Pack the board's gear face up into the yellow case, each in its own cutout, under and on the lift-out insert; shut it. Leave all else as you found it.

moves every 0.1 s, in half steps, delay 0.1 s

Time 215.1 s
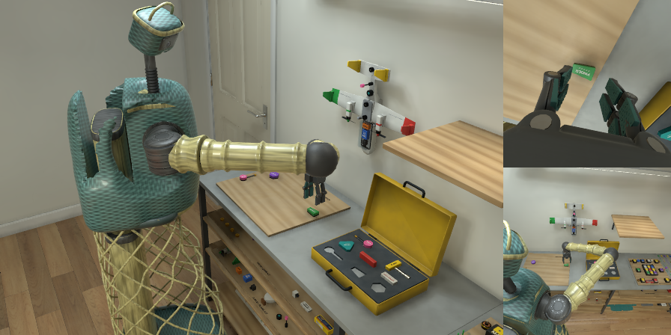C528 R563771695500600500560500420060e551670584

R498510506
hold
hold
hold
R499522502500502500508
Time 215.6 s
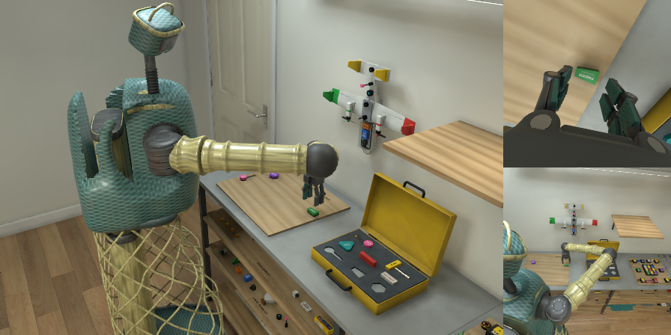C528 R563773697500600500560500420060e552671586

R499544504500504500500e502528507
R499554502e504534509
R501552498e501530504
R499542498
R498528501
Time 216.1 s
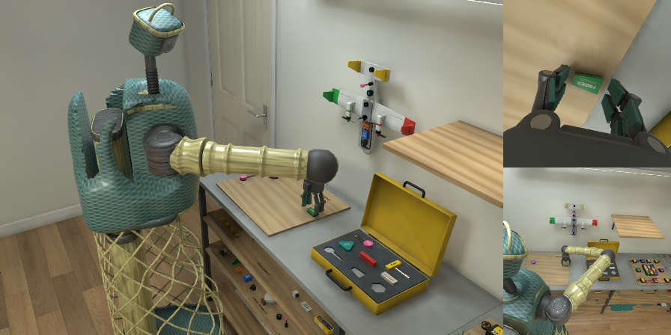C528 R562786697499600500558500419068e552679588

R501512502
hold
hold
hold
R498500499500500500460
R498500501500500500460
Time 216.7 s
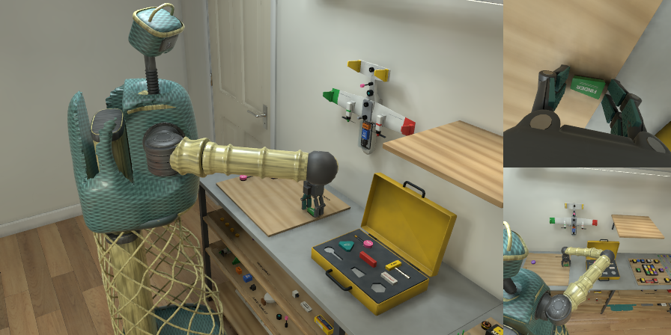C528 R563788697500600500558500419068e553679589

R499500502500500500460
R500500500500500500490
R500486500500500500490
R501462498500500500490e499480489
R503440490e496470478
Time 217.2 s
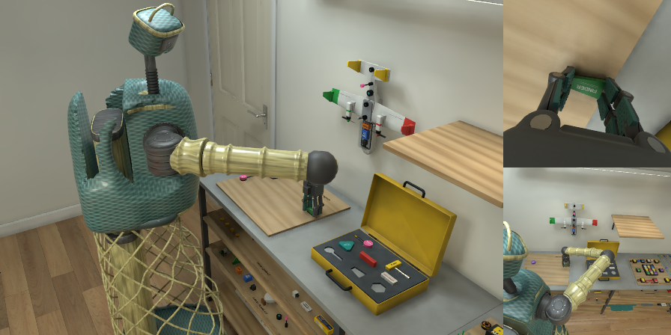C528 R562787697500600500558500419051e553679589

R505430476500502500500e492464462
R510432459e488458449
R515444440e483466437
R522454423500502500500e478474425
R524468409e471480413
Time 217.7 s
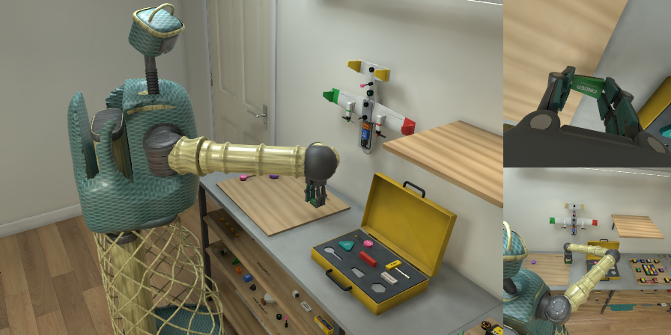C528 R565770689500600500557500418051e550669577

R525478399499502502500e467486412
R524490394498504501500e463492411
R528494394e460494414
R528500394e458500420
R528498394500502500500e453500416
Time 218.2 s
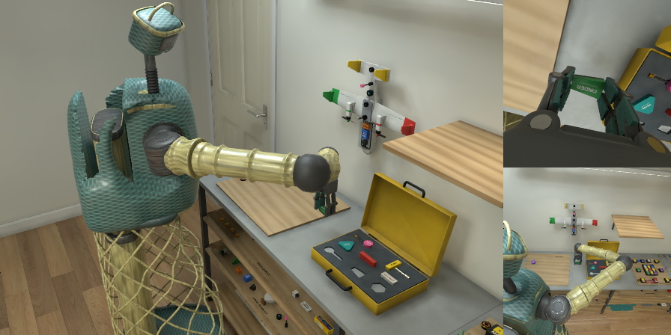C528 R571765662500600500555500417051e540666553

R527498391500504500500e451498422
R525500391e450502426
R526500393498502499500e451502432
R526500395498502499500e450502436
R525500397e450506440
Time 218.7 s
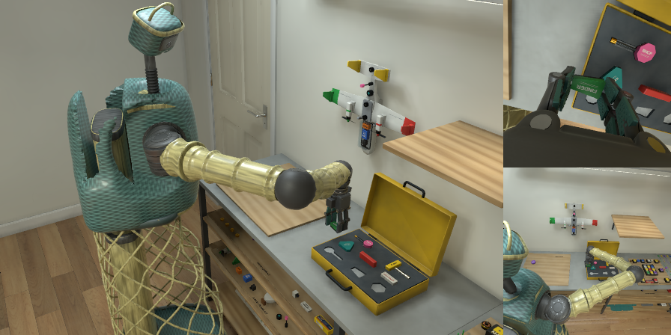C528 R579765632500600501553500416051e527666532

R527500397500502500500e451506445
R526500399500504500500e452506449
R523504405e456506456
R520504416498502499500e466506467
R518506430e472506473
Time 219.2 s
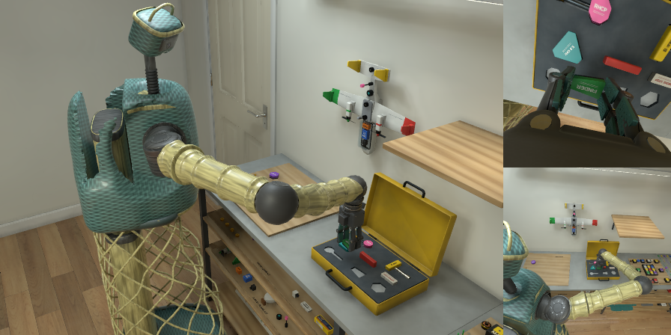C528 R587766602500600501552501414051e512668515

R515510440e477508479
R512512451
R509514461
R508512473
R502516484
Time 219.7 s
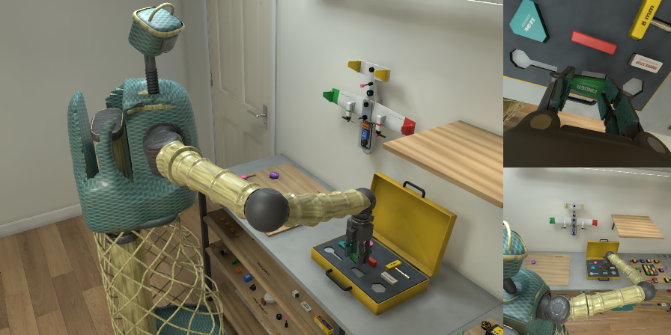C528 R590769589500600501551500414051e507670512

R500514492498502499500
hold
R499500502500500500500
hold
R499498502
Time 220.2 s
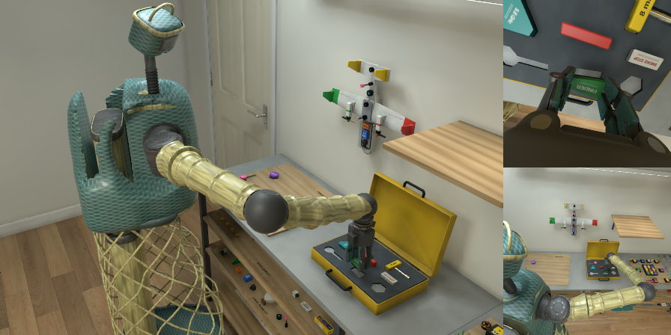C528 R591771586500600500551500414051e507670511

R499504502
R501514502
R503520503
R501520502
R499520502
R498520501
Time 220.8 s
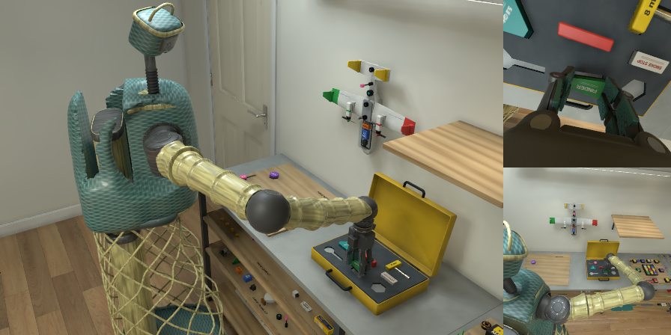C528 R591775587500600500551500414051e509671513

R499518502e502512501
R500512500
R500508500
hold
hold
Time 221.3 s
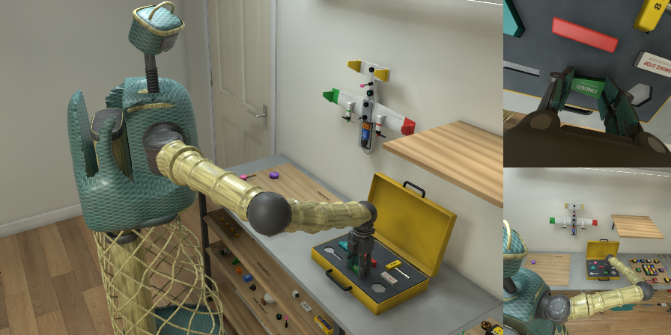C528 R591780587500600500551500414051e509673513

R498498501
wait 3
R498498501
hold
hold
R499498502
hold
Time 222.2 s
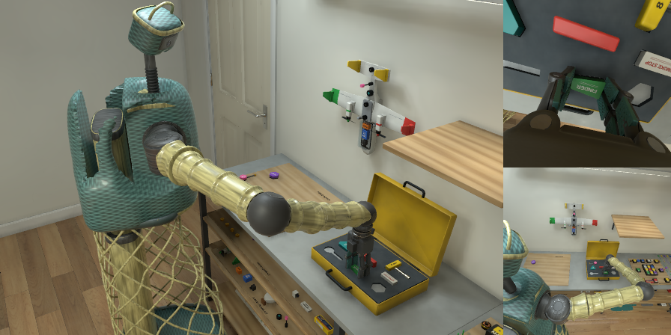C528 R591780587500600500551500414051e509673513

R499498502500500500510
R499500502500500500508
hold
hold
R499494502
R498478501
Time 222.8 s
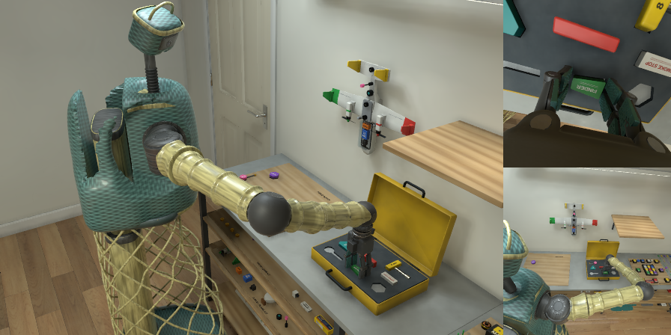C528 R591780587500600500551500414059e509673513

R496462505
R492458514
R486462527
R475470545
R468476562e510494509
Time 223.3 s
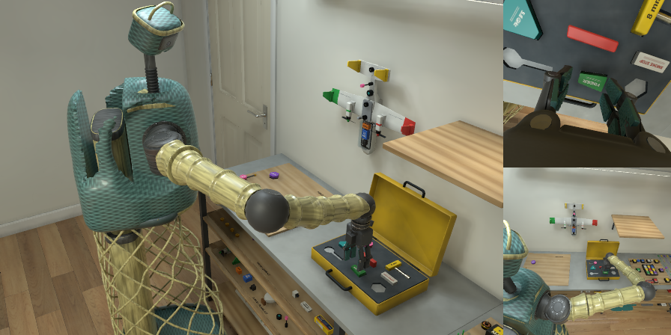C528 R589772590500600500551500414059e508670512

R457482577e517496515
R452486588e526496524
R449490594e530494527
R446496595e536494535
R446498597e539496540
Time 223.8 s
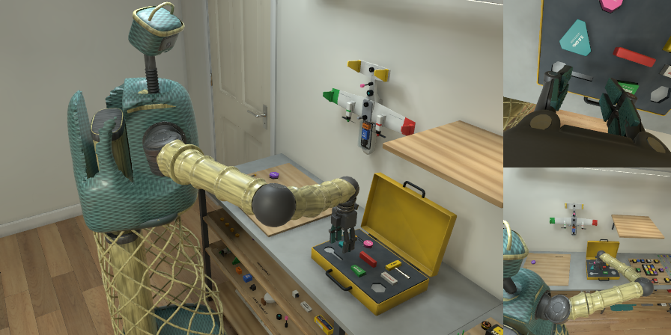C528 R578767610500600500551500414059e514668517

R447498599e543494546
R447500599e546496550
R447498597e547496555
R446500597e546498557
R446500597e548500566
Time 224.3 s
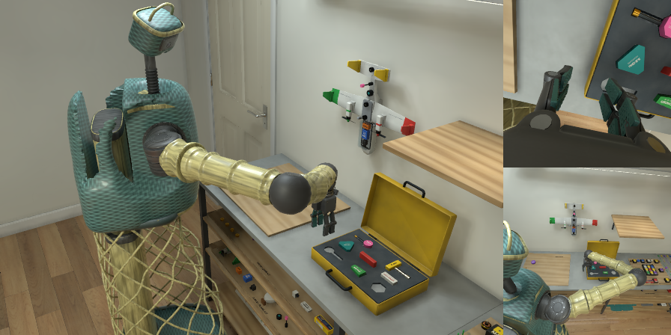C528 R562767639500600499551499414059e528667534

R446500597e547500567
R446500597502500501500e547502576
R447498597e546500580
R447498597e544506585
R446500597e542506587
